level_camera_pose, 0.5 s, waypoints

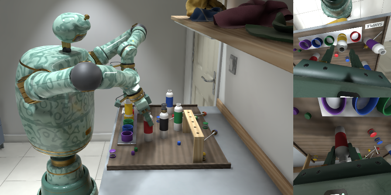R 8 470 1064, 40 91 11, -27 0 96, 37. L -90 409 1250, 1 100 0, 36 0 93, 48. Base. Camera 570, 0 32 95, 100 0 0
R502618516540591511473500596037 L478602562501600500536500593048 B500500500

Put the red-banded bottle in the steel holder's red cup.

R500609523540591512471500596032 L498595575510599504511495599048
